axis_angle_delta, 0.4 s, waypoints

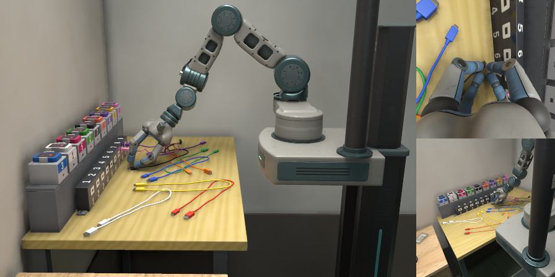R 567 -77 27, 62 32 -72, 64 -73 23, 17, tips 0 -19 158, 17 0 158, 0 16 158, -18 0 158. Base. Camera 267 1257 479, 5 -96 -27, -100 -5 0

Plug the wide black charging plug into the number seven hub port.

position: 0.0 0.0 0.0; gripper: 1.1; thumb: 0.0 -0.2 -0.1; index: -0.8 0.0 0.0; middle: 0.0 -0.8 0.0; ring: 0.9 0.0 0.0
base: 0.0 0.0 0.0
